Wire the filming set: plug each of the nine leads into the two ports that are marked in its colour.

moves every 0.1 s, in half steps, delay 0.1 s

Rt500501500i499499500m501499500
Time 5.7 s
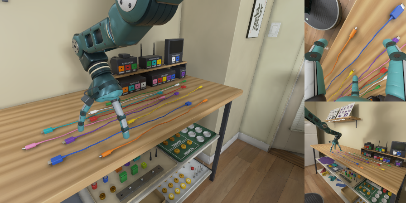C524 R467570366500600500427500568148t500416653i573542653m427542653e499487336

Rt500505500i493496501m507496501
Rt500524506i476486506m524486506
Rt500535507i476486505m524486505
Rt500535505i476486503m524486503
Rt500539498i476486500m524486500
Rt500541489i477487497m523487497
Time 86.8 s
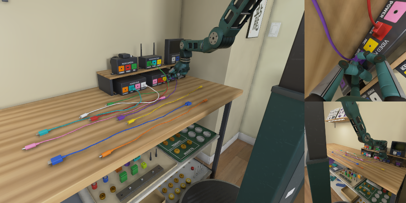C524 R536581527456575549450434556024t500529606i513507650m486508651e578511450

R492510504529510526500
R488502503511518509500
R488496507494510492500
R493492510483498485500
R495492512487494489500
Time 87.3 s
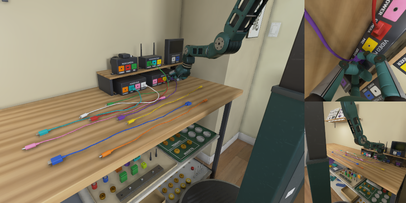C524 R536582527452565560460424551024t500529607i513507650m486508651e582516442

R495496510
hold
R492498508500500500500
hold
hold
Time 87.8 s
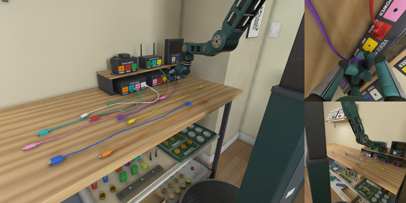C524 R536581527454569556456428553024t500529606i513507650m486508651e580514446

Ri499499497m502499497
Ri509505498m490506499
Ri509505498m491505498
Ri510506498m490506498
Ri506503502m496502501
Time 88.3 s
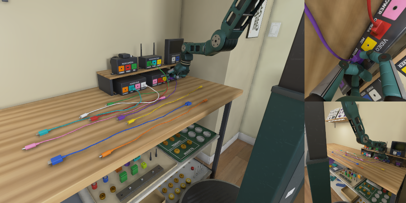C524 R535581528453569556456427553035t500529606i520512648m478512649e580513446

Ri501500504m501499503
Ri497498503m504498503
Ri496498502m504498502
hold
hold
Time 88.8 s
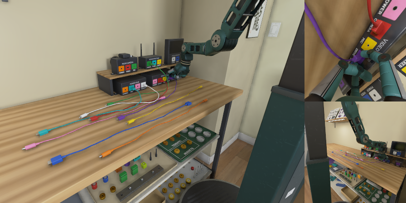C524 R535581528453569556456427553036t500529606i521512652m479512652e580513447

hold
hold
R517488477500498500500
R529474450500494500500
R520460421500484500500
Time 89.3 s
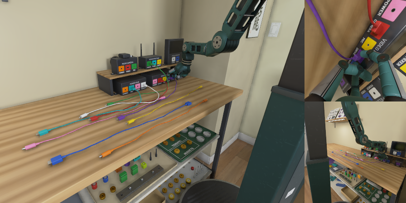C524 R537580525453569555455427553035t500529606i520512652m479512652e581514445

R497450400502474502500
R474450389502466502500
R456454388502462500500
R444460393502458500500
R438466393502456500500
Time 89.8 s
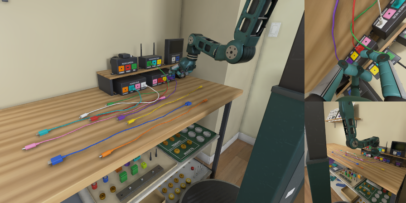C524 R533567498440568542444427538035t500529606i520512652m479512652e588522425

R436470393500452500500
R434474393500450500500
R434480393500450500500
R432484393500448500500
R432490393500446500500
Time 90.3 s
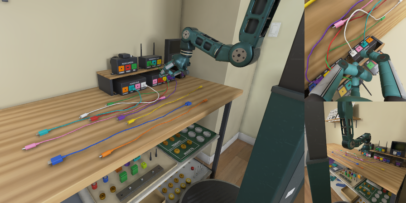C524 R516560469428568513432427509035t500529606i520512652m479512652e590523417

R432494393500446500500
R436502391500446498500
R438506389500448498500
R440514389498448498500
R440520389498448498500
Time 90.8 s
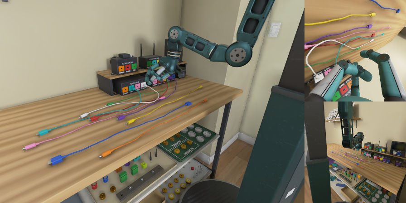C524 R499560438431570478435428476035t500529606i520512652m479512652e584522416

R444530391498450498500
R448540395498454498500
R459552406500460498500
R470562422500468500500
R485560451500480500500
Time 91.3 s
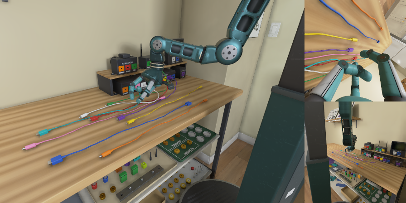C524 R486571410448571452449429451035t500529607i520512652m479512652e572520415

R499552476500490500500
R504534492500496500500
R502518498
R500506500
hold
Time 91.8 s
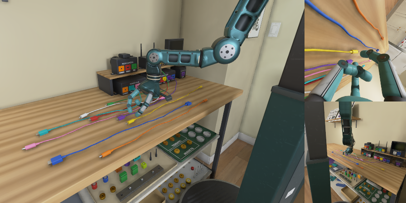C524 R485581404452570448452429448035t500529606i520512652m479512652e569519414

hold
hold
R496512498
R492524496500498500500
R490528497
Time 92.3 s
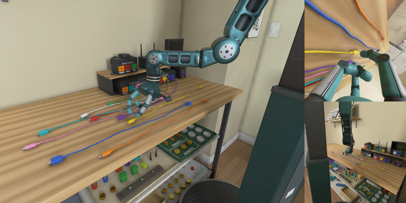C524 R485583404452571448452429448035t500529606i520512652m479512652e569519414

R492526496
R496522498
R500514500
R500506502
hold
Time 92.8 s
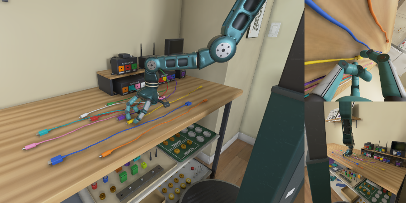C524 R483588403452571448453429448035t500529606i520512652m479512652e566518414

hold
hold
Ri491495500m508495500
Ri484491494m516491494
Ri483490493m517490493
Ri481489489m518489489
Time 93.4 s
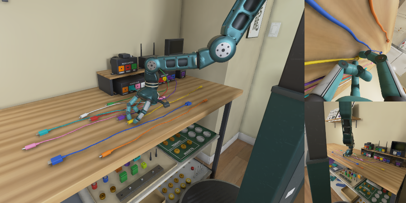C524 R483588403452570448453429448025t500529607i514508652m486508652e565518414

Ri481489487m519489487
hold
hold
R502502500t500500499
hold
hold
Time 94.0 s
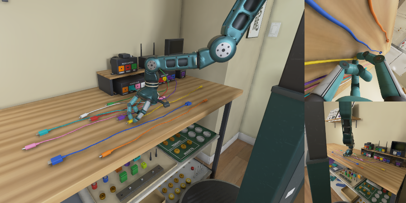C524 R483588403452570448453429448020t500529606i511506650m489506650e566518414

R505476514500506498500
R510452532500512498500
R521440559500526500500
R537444584500538500500
R550452601500548500500
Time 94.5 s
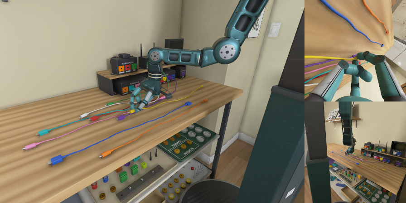C524 R486579413446571455445430454020t500529605i511506650m489506650e570519415

R554462607500552500500
R558472607500552500500
R560478609500554500500
R562482607500556500500
R564488607500556500500
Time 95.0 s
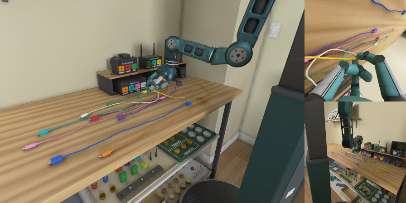C524 R501570442431571485431430485020t500529606i511506650m489506650e584522416

R566492607502554500500
R568498605502554500500
R570502604502556500500
R570508602500554500500
R568514603500552498500
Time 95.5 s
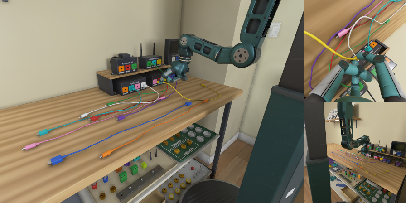C524 R518569472432571520432429520020t500529605i511506650m489506650e590523415

R566518605502552498500
R562526607502550500500
R556532605500544500500
R537536598500536500500
R519536589502528500500
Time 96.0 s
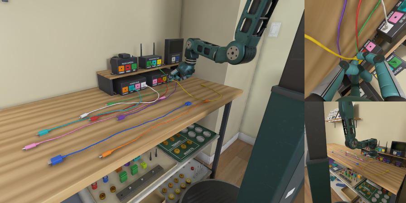C524 R535575500447571547447429547020t500529606i511506650m489506650e588522423

R498526568502518498500
R483514547500510498500
R481506527
R491504513
hold
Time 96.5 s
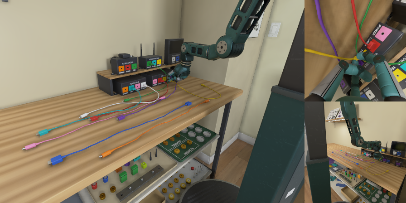C524 R533581515453571553452429553020t500529605i511506650m489506650e583518435

hold
hold
hold
R494500504498500498500
R489500511
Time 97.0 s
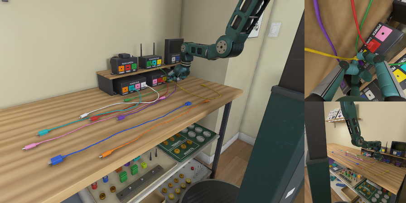C524 R533581515453571553452430553020t500529606i511506650m489506650e582518436

R489500513498502498500
R490500509
R492500506
R494500506
R494500508
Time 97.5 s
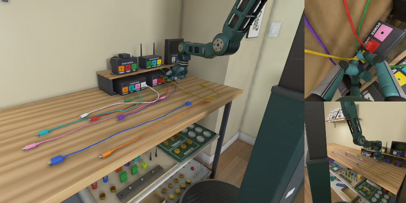C524 R530581517455572552452431554020t500529605i511506650m489506650e580516439

R494500506
hold
R496500504
hold
hold
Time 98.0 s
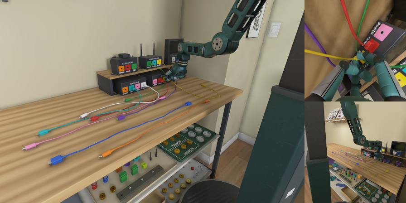C524 R530581518455572552452431554020t500529606i511506650m489506650e579516441

R496498506
R494498506
R494500508
R494500508
hold
hold
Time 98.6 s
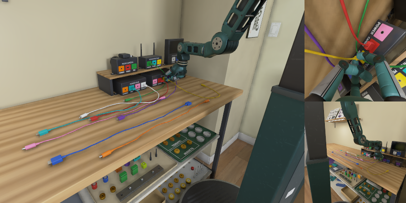C524 R530581518455572552452431554020t500529605i511506650m489506650e579515441

R498498504
R500498500
hold
R502500500
hold
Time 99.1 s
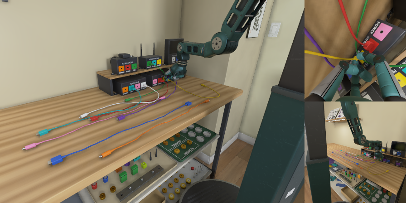C524 R529581519455572552452431554020t500529606i511506650m489506650e579515441

hold
Rt500500501i499500498m501500498
Ri510506499m490506499
Ri509505498m491505498
Ri510506498m490506498
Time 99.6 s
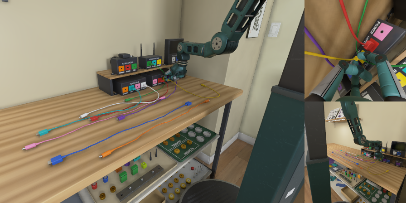C524 R530581519455572552452431554027t500529606i515509649m485509649e579515441

Ri501501502m499501502
Rt500500498i496498503m503498503
Ri494496503m506496503
Rt500500499i496498502m504498502
hold
